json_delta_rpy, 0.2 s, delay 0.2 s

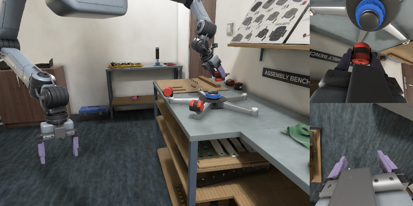R 171 -294 -12, 4 -11 -99, -21 -97 10, 94. L 348 531 172, 26 58 -77, -94 34 -5, 57. Base. Camera 836 -503 363, -66 69 -30, 73 68 -3

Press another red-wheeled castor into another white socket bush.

{"left": {"position": {"x": 35.8, "y": -7.7, "z": -7.0}, "rotation": {"roll": -4.7, "pitch": -12.8, "yaw": 17.6}, "grip": 0.50}}
